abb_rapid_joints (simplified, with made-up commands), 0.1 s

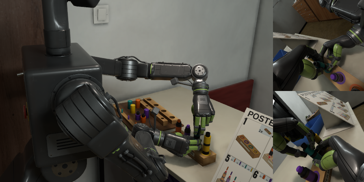R joints 37 -12 -80 64 138 99 -2, 525 85 822, 94 21 -28, 21 -98 0, 17, tips 16 30 125, 24 62 125, 7 61 125, -10 43 56, -22 41 51. L joints 72 23 -70 61 106 -83 -78, 531 89 867, 0 0 -100, 34 94 0, 16, tips 16 -31 124, 24 -61 125, 6 -65 125, -10 -42 56, -21 -40 51. Torso joints 391. Base. Camera -63 -747 1405, 35 87 -36, 93 -37 2
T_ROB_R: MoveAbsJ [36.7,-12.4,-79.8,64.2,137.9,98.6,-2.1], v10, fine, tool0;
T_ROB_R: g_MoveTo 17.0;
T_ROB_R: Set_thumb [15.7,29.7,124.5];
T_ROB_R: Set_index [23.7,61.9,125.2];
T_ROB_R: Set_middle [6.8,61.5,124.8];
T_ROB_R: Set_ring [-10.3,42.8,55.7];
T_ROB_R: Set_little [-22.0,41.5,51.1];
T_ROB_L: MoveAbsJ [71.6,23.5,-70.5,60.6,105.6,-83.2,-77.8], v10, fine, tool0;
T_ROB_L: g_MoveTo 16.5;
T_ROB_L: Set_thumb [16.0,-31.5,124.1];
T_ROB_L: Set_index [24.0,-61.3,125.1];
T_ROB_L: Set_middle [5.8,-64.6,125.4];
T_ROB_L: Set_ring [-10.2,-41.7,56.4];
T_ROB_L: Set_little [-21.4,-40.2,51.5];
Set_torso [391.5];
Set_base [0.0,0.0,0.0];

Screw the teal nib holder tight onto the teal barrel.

T_ROB_R: MoveAbsJ [36.7,-12.4,-79.8,64.4,137.8,98.6,-2.2], v10, fine, tool0;
T_ROB_R: g_MoveTo 2.4;
T_ROB_R: Set_thumb [18.8,59.7,113.1];
T_ROB_R: Set_index [21.5,47.8,120.1];
T_ROB_R: Set_middle [5.4,45.0,116.5];
T_ROB_R: Set_ring [-10.6,42.3,56.2];
T_ROB_R: Set_little [-21.4,41.7,51.9];
T_ROB_L: MoveAbsJ [76.5,12.2,-75.3,40.9,108.0,-99.0,-106.0], v800, fine, tool0;
T_ROB_L: g_MoveTo 1.4;
T_ROB_L: Set_thumb [15.0,-43.5,121.1];
T_ROB_L: Set_index [23.0,-56.4,124.1];
T_ROB_L: Set_middle [5.8,-58.6,123.4];
T_ROB_L: Set_ring [-10.2,-42.7,55.4];
T_ROB_L: Set_little [-21.4,-41.2,51.5];
